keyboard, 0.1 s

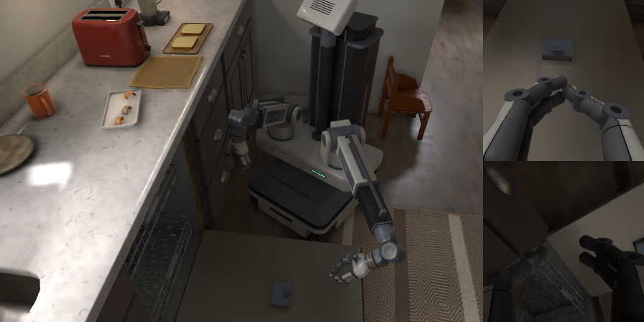R -101 1154 1219, -9 99 -6, 77 3 -63, 39, tips 0 -28 145, 12 27 146, -12 27 146. L 259 1344 793, -75 65 8, 14 4 99, 0, tips 0 7 143, 12 -4 146, -12 -4 147. Camera 1682, -5 68 73, 100 7 0

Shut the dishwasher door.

L> d23 f15 s4 l1 thumb 0 -10 -6 index 0 8 -5 middle 0 9 -5
